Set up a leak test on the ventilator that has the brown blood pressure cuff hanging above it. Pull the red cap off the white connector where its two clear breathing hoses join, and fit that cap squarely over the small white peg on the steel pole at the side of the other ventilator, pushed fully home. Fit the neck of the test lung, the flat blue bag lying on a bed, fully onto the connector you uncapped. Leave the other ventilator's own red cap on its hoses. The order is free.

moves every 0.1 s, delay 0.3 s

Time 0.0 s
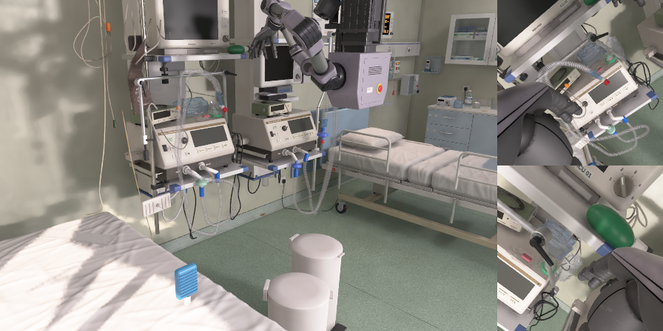C517 R515522853500600501429500571096t515488623i526605624m505606625r484606622l460602603e586534832 L522516747500600500571500429096t515512623i526395624m505394625r484394622l460398603e557492655

hold
B500502500
B499508500
B498516499
B497524499
B496532499
B494539499
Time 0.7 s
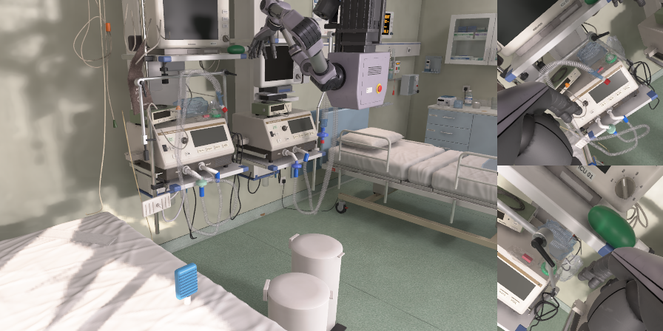C517 R513522851500600501429500571096t515488623i526605624m505606625r484606622l460602603e586534831 L520516746500600500571500429096t515512623i526395624m505394625r484394622l460398603e556492654

B494545499
B493551498
B493556498
B492561498
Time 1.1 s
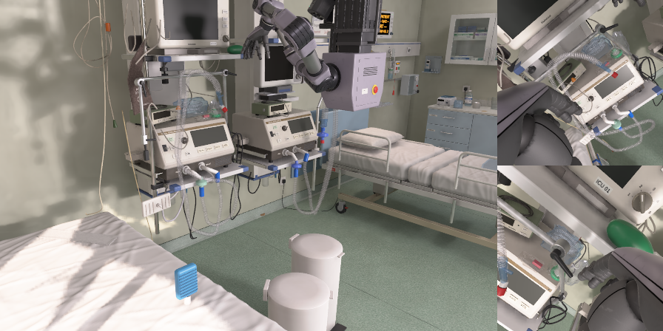C517 R505522840500600500430500571096t515488623i526605624m505606625r484606622l460602603e578535821 L512516734500600500571500429096t515512623i526395624m505394625r484394622l460398603e548492644

B491565498
B491567498
B491569498
B491570498
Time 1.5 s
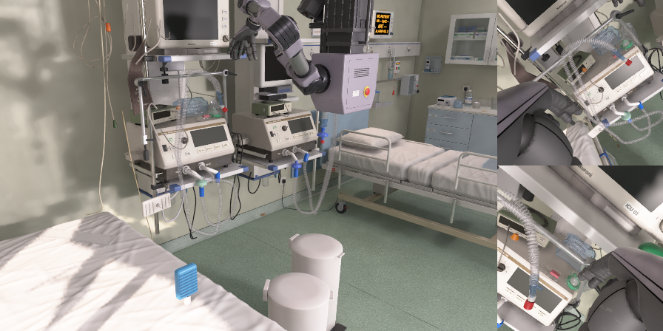C517 R490522820500600500430500571096t515488623i526605624m505606625r484606622l460602603e563535802 L496516715500600500570500429096t515512623i526395624m505394625r484394622l460398603e533492625

B491571497
B491571497
B491569498
B491567498
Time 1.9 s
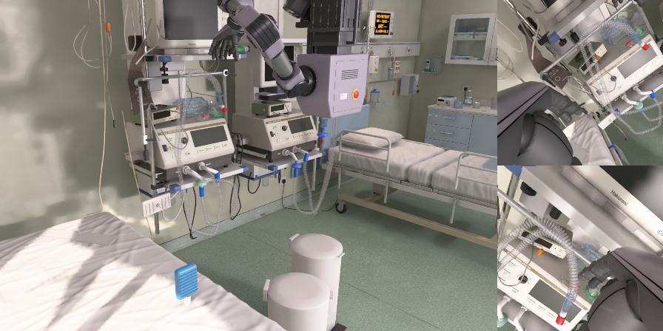C517 R472522797500600501430500572096t515488623i526605624m505606625r484606622l460602603e546534778 L477516692500600500570500428096t515512623i526395624m505394625r484394622l460398603e514492602

B491562498
B492558498
B493552498
B494546498
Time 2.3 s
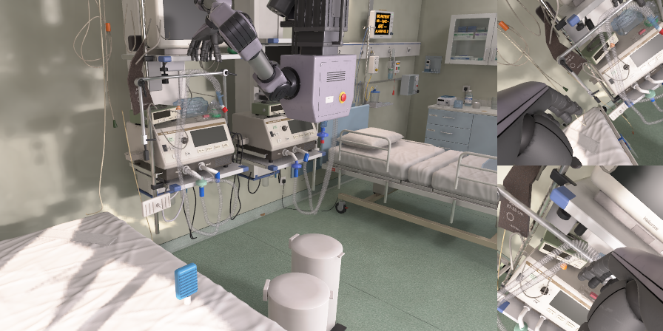C517 R452522772500600501431500572096t515488623i526605624m505606625r484606622l460602603e523534749 L456516667500600500569500428096t515512623i526395624m505394625r484394622l460398603e490492573

B495540499
B495535499
B496528499
B497519499
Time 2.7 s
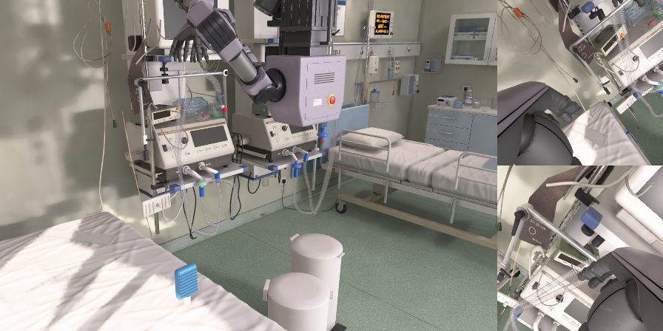C517 R441522758500600501431500573096t515488623i526605624m505606625r484606622l460602603e513534737 L445516652500600500569500427096t515512623i526395624m505394625r484394622l460398603e479492561

B499511500
hold
hold
hold
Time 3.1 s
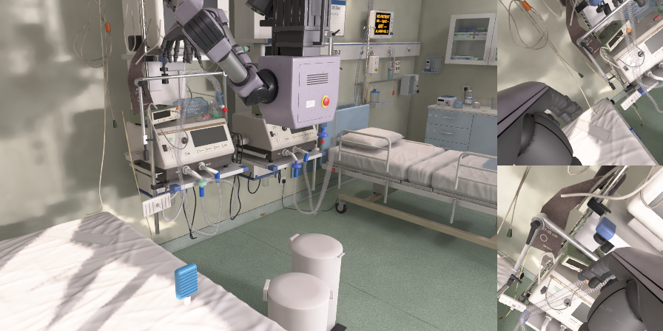C517 R434522750500600501432500573096t515488623i526605624m505606625r484606622l460602603e505534727 L438516644500600500569500427096t515512623i526395624m505394625r484394622l460398603e471492551

hold
hold
hold
L499502500500499499500
L496507500499498498500
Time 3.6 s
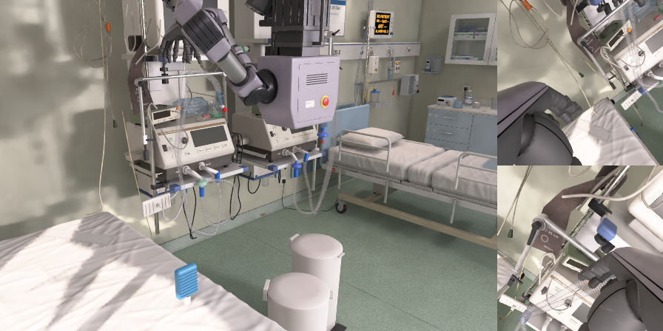C517 R434522749500600501432500573096t515488623i526605624m505606625r484606622l460602603e505534726 L438516644500600500569500427096t515512623i526395624m505394625r484394622l460398603e470492551

L493512500498497496500
L490518500498496494500
L488525500497494492500
L486531500496492491500
L483538500495490490500
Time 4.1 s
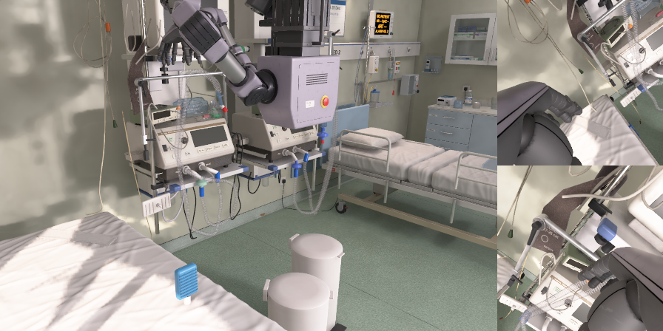C517 R434522749500600501432500573096t515488623i526605624m505606625r484606622l460602603e505534726 L436519644503600499571497429096t515512623i526395624m505394625r484394622l460398603e468493551

L482545500495488488500
L484551499494487487500
L485557497492485487500
L487564496491482487500
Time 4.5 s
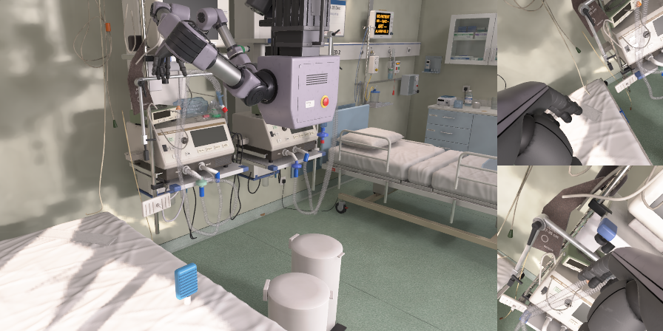C517 R434522749500600501432500573096t515488623i526605624m505606625r484606622l460602603e505534726 L430532644518598495577483438096t515512623i526395624m505394625r484394622l460398603e456501554

L491569495490481487500
L496575492488479487500
L501579489487477488500e485558510
L504583489487471489500e494564509
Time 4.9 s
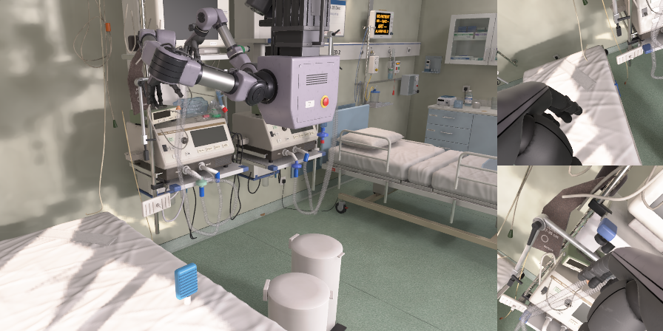C517 R434522749500600501432500573096t515488623i526605624m505606625r484606622l460602603e505534726 L424560642542590492583458464096t515512623i526395624m505394625r484394622l460398603e438525559

L501578491489462492500
L495569491490456495500
L490565489490453498500
L491564485489452500500
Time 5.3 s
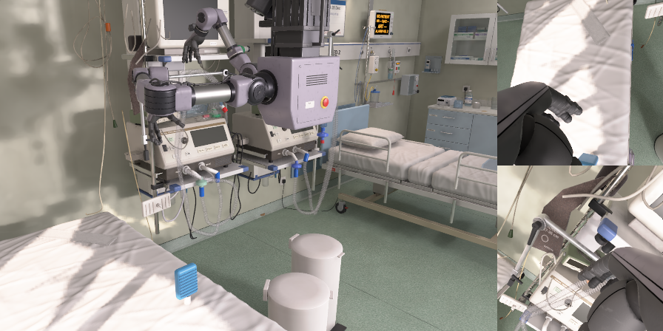C517 R434522749500600500432500573096t515488623i526605624m505606625r484606622l460602603e505534726 L425590639559580495580440499096t515512623i526395624m505394625r484394622l460398603e435545562

L494565479488452501500
L498563473486455501500
L503562467485456502500
L508560462483458503500
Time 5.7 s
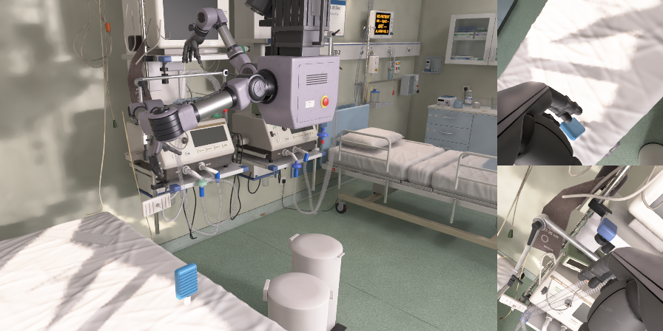C517 R434522749500600500432500573096t515488623i526605624m505606625r484606622l460602603e505534726 L422619635557578525556441558096t515512623i526395624m505394625r484394622l460398603e439563562

L512554459482461504500
L517549459482464504500
L520545457482468504500
L521538458483472505500
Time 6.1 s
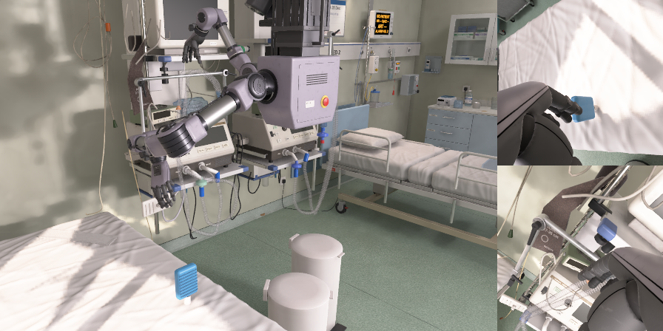C517 R434522749500600500432500573096t515488623i526605624m505606625r484606622l460602603e505534726 L423650619531588537500461592096t515512623i526395624m505394625r484394622l460398603e449577559

L522533460483474505500
L522527464485478504500
L521522468487482503500
L519517472488485503500
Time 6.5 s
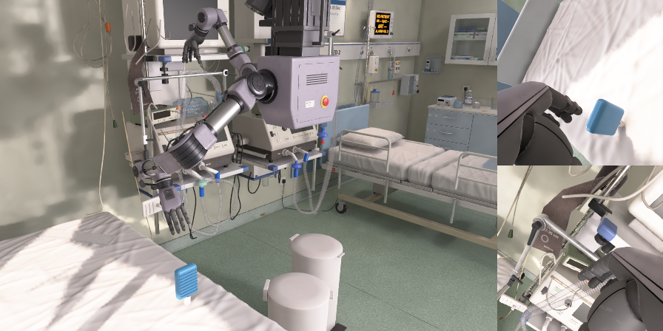C517 R434522749500600500432500573096t515488623i526605624m505606625r484606622l460602603e505534726 L430667603512596525462482590096t515512623i526395624m505394625r484394622l460398603e456582556

L515512479490489503500
L510508485493493502500
L506505491496496501500
L503502497499498500500
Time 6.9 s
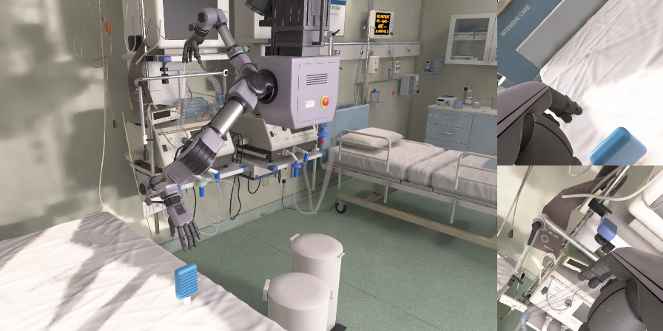C517 R434522749500600500432500573096t515488623i526605624m505606625r484606622l460602603e505534726 L440678587501600505436497577096t515512623i526395624m505394625r484394622l460398603e464586554

hold
hold
L500505500t500499500i500501500m500501500r500501500l500501501
L501513500t500496501i500504501m500505500r500505500l501503502
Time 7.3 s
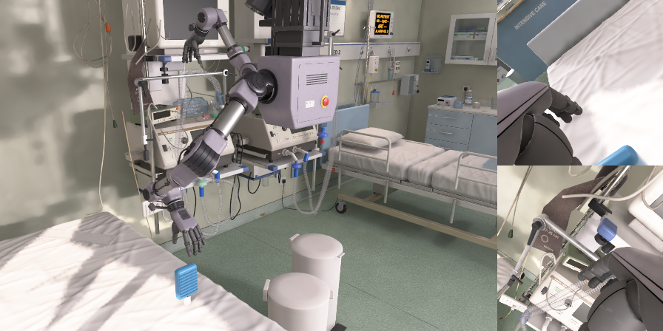C517 R434522749500600501432500573096t515488623i526605624m505606625r484606622l460602603e505534726 L442680583500600500432500573096t515512623i526395624m505394625r484394622l460398603e465587554

L504525499t500492501i499507501m500508500r501508500l501506503
L505533499t500490501i499509501m500510500r501510500l502507504
L504538499t500489500i499510500m500511500r501510500l502508503
L501537500t500490500i499510500m500511500r501510500l502508503
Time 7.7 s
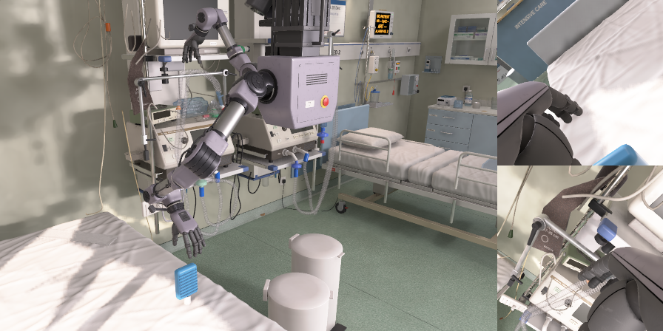C517 R434522749500600501432500573096t515488623i526605624m505606625r484606622l460602603e505535726 L442683583500600500432500573096t515510623i526397625m505395625r484396622l461399604e467589555

L500534500t500490500i499510500m500511500r501510500l502508502
L500530501i499510500m500510500r501511500l502508501
L500525500t500494500i500504500m500505500r500505500
L500520500t500496500i500503500m500505500r500505500l501504500
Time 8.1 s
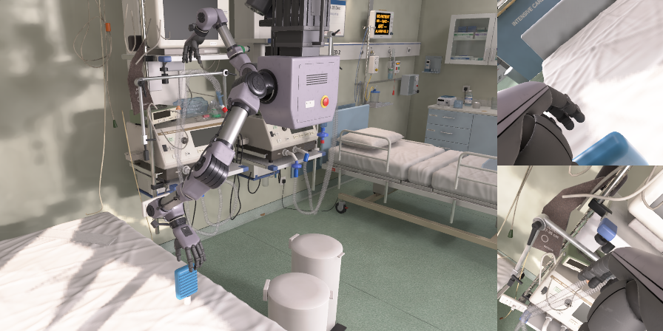C517 R434522749500600501432500573096t515488623i526605624m505606625r484606622l460602603e505534726 L444698583500600500432500573073t515497624i524409626m505409625r485409622l463410608e473601562

L500512500t500496500i500503500
L500506500t500496500i500502500m500501500
L500503500t501481498i499510499m500505499l500501500
Lt500499500i500501500m500501500
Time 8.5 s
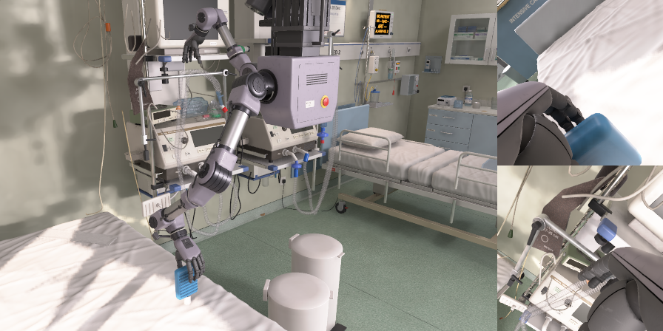C517 R434522749500600501432500573096t515488623i526605624m505606625r484606622l460602603e505534726 L444710583500600500432500573055t515489624i524418626m505419625r486419622l465419610e474608571

Li500499500
Lm500498500
R500500501t500502501i500499501m500498500r500498500l500499501 Lt499499500i500503500m500502500r500502500l500501500
R503497508502503500500t500505501i500495501m500495500r500495500l501496502 Lt500495500i500505500m500505500r500505500l501504500
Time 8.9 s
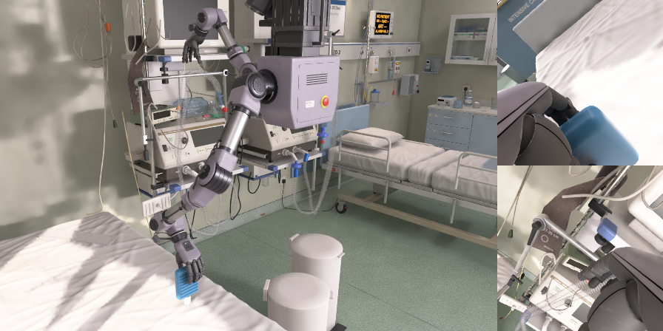C517 R434522749500600501432500573096t515488623i526605624m505606625r484606622l460602603e505534726 L444711583500600500432500573042t516480624i523423625m505422625r486420622l465420610e474608571

R506494517504507501500t500508501i499492501m500492500r501492500l501494503 Lt500495500i499505500
R512490532507513502500t500509501i499492500m500490500r501491500l501493503 Lt500496500i499506500m500505500r500505500l501504500
R518487544510518502500i500495499m500489500r501490500l501494503 Lt500496500i499506500m500505500r500505500l501504500
R524486551512521502500t500505500i500497498m500495500r500495500l501494502 Lt500501500i499506500m500505500r500505500l501504500
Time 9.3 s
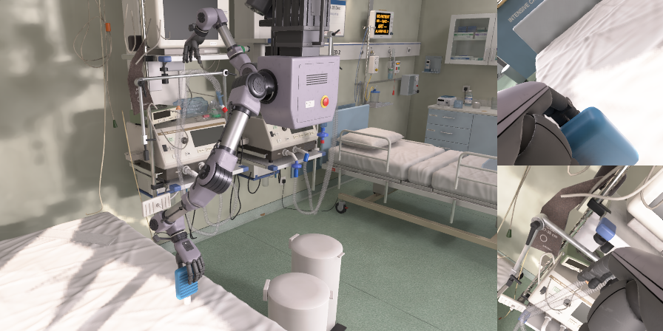C517 R434522751500600502433499574096t515490624i526602626m505604625r484604622l461600604e505534727 L444711583500600500432500573044t515483624i523424626m505424625r486422622l465421610e474608571

R528487553513522502500t500504500i500501499m500496500r500496500 Li499506500m500505500r500505500l501504500
R532489553513522501500t500504500i500498500 Li499506500m500505500r500505500l501504500
R534491550513522500500t500510501i500495501m500496500 Li499506500m500505500r500505500l501505500
R537494549513523500500t499500500i500499500m500499500 Li499507500m500505500r500505500l501505500
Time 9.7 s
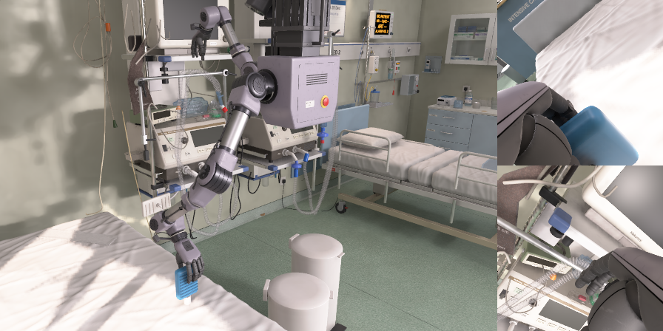C517 R443516772499599517457484589076t515500625i525592626m505592625r485592622l463591608e507534732 L444711583500600500432500573033t515479624i522432626m505431625r487429622l467427610e474608571

R540496548513523499500t500502500i500500499m500499500 Li500501499m500505500r500505500l501505500
R542498544512523498500t501514499i500494500m500496500 Lm500505500r500505500l501506500
R545501543513523497500t500498500i500501500m500501500 Lm500502500r500505500l501506500
R546504539513523495500i500501500 L500497500t501478496i499513497m500504498r501507500l502507500
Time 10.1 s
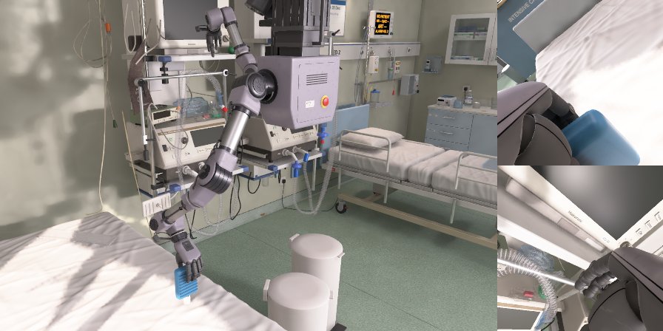C517 R456512791505594532484469594067t515507625i524589626m505589625r485591622l463590608e509536735 L444711583500600500432500573030t515482625i522437626m505436625r488435622l468433610e474608571

R549506538514524493500t499491499 L500492500t503460487i498522493m500508496l501506500
R550508534514523492500 L499482499t505448476i498528487m500513493r501508497
R551511530514522490500 L497472499501500499500i498528486r501510496l500505499
R552513526515522487500 L492464501507499496500t505449475i497531485m500515493l501506498
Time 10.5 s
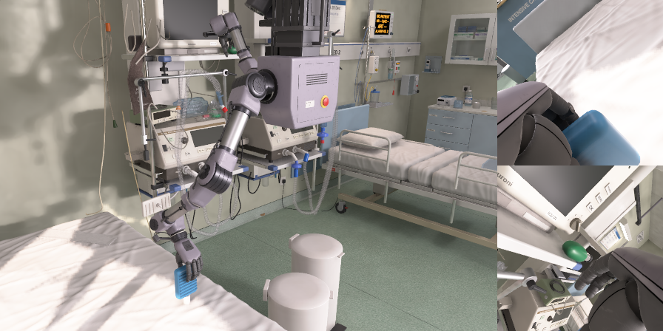C517 R478512812525585545517450585069t515505625i524590626m505590625r485591622l463590608e513544741 L444710583500600500432500573027t515481625i522439625m505439625r488441623l469441610e474607570

R549514520515521485500 L488463505514499491500l500505499
R546515515515520483500 L484467510520498489500l500503499
R541515512515518482500 L484473515523497489500l500503499
R537516508514516479500 L483476519526496491500
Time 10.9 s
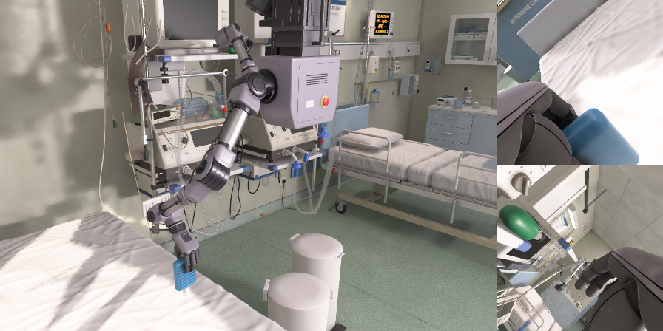C517 R498515824549572550531433567071t515504624i524590626m505590625r485591622l463590608e516552744 L443700583502600504431498573025t516480625i522439626m505440625r488441622l470443610e472601563

R532518504513515477500 L480477521529495494500
R526518500512513476500 L479477521530493497500l500502499
R520518499511510475500 L480479521529491499500
R513519497510507474500 L480480520528490501500
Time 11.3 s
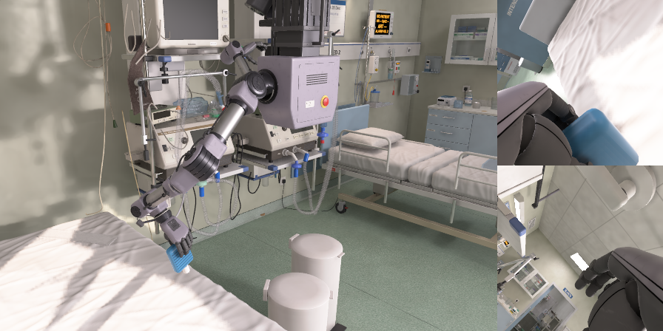C517 R520521829580540544522411539071t515504624i524590626m505590625r485591622l463590608e523570745 L436686592516590541427483566025t516480625i522439626m505440625r488442622l470444609e463589557

R508521495509506472500 L481481518528488503500m500514494l499501500
R502522494508504472500 L484483513526485504500
R498524494506503472500 L486485511525483505500
R493528493505501471500 L488486508525482505500
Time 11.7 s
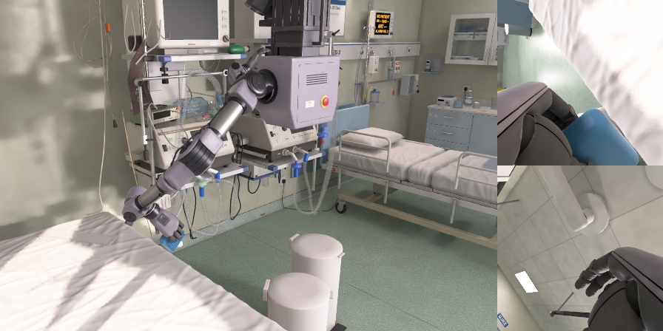C517 R527527829593505537496403524071t515504624i524590626m505590625r485591622l463590608e529582743 L428677601511568572420463547025t516480624i522439626m505440625r488442622l470443609e462586555

R489530492504499471500 L491488505524481505500
R486533491503498471500 L494489503523480505500
R484535491502498472500 L497489502522480504500
R482539491501497472500 L499489503522480505500
